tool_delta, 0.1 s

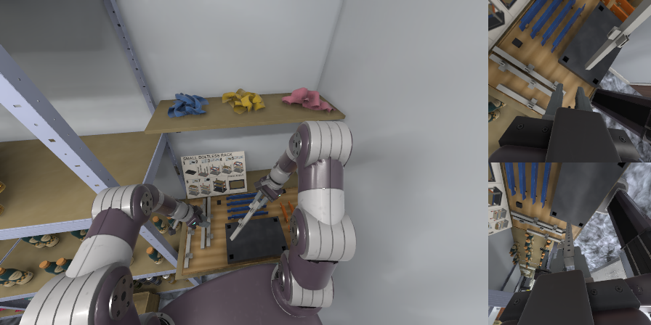R 61 613 385, -41 90 -14, 64 18 -75, 19. L -184 742 365, 44 88 16, 54 -12 -84, 26. Base. Camera 976, 0 69 72, 100 0 0

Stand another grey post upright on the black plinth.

R533503470493510467481 L498471521513489473500
